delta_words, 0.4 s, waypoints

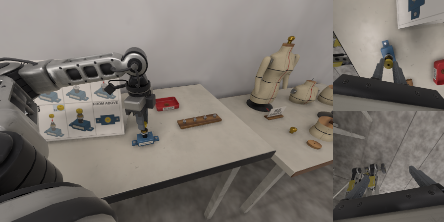R 445 249 -101, 0 100 0, 79 0 -61, 110. L -81 305 350, 0 100 0, 23 0 97, 24. Base. Head 38 36. Camera 396, 0 58 81, 100 0 0

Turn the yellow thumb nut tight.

R right 0 L right 0 cw 38 close 24 B500500500 E499500
